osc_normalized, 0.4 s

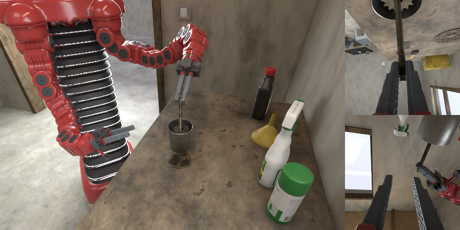R 698 90 1011, 52 75 41, -79 61 -11, 32. L 740 271 1116, 59 -57 -57, 69 72 1, 10. Camera 1273 3 1462, -75 34 -57, 42 91 -2

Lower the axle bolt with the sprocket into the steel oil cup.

[0.001, -0.004, 0.000, 0.000, 0.000, -0.001, 0.20, 0.005, -0.003, -0.319, 0.000, 0.000, -0.001, 1.00]
